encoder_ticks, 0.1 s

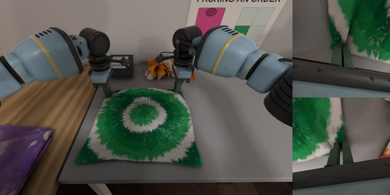R joints 128 13 -88 50 -90 93 -53, 681 -133 13, 0 0 -100, 100 1 0, 8. L joints 128 21 -89 65 91 -93 -47, 654 156 13, 0 0 -100, -100 0 0, 2. Torso joints 255. Base. Head 0 42. Camera 242 0 362, 74 0 -67, 0 -100 0
3505,2194,1051,2622,1020,3108,1448,8,3509,2291,1040,2782,3083,995,1515,2,255,0,0,2048,2046,2525

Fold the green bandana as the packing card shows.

3504,2195,1051,2625,1021,3108,1450,5,3509,2293,1040,2786,3084,994,1517,3,255,0,0,2048,2046,2526
